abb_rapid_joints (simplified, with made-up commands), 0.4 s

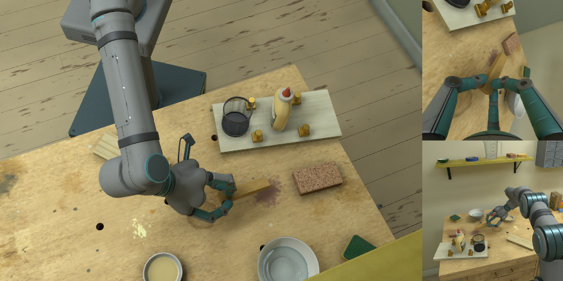R joints 62 21 46 43 52 71 -50, 484 -507 84, 70 26 -66, 67 -57 48, 15, tips 0 -23 178, 6 3 170, -18 13 177. Camera 492 -785 1003, -8 40 -91, 97 25 2
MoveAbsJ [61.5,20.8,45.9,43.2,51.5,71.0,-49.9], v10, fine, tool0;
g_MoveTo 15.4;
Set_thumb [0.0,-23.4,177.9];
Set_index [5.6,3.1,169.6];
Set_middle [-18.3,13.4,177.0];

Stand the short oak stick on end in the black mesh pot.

MoveAbsJ [54.8,5.6,49.8,49.5,38.0,66.9,-48.6], v200, fine, tool0;
g_MoveTo 0.6;
Set_thumb [1.0,-9.2,170.8];
Set_index [5.6,2.9,169.7];
Set_middle [-9.3,-3.7,168.8];
